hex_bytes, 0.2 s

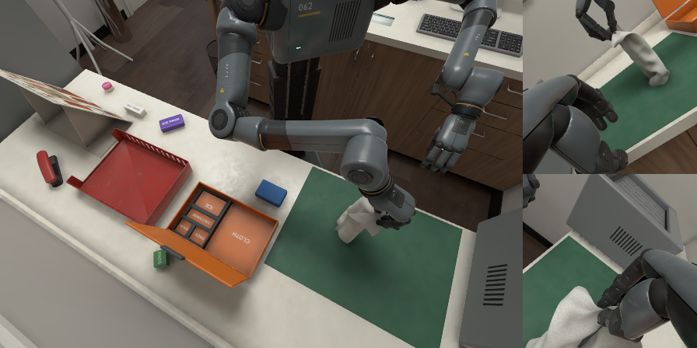R 266 598 191, 0 100 0, 89 0 -46, 0, tips 17 38 122, 24 53 125, 6 55 125, -13 47 121. L 453 653 364, -12 97 -23, 44 26 86, 36, tips 17 -21 123, 26 -73 125, 6 -73 125, -15 -73 121. Base. Camera 800, -5 89 45, 100 5 0

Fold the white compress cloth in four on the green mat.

83C93690A800800800FFF8008008008008008008008008008008008008008008008008008009FF800800800800800800800800800800800800800800800
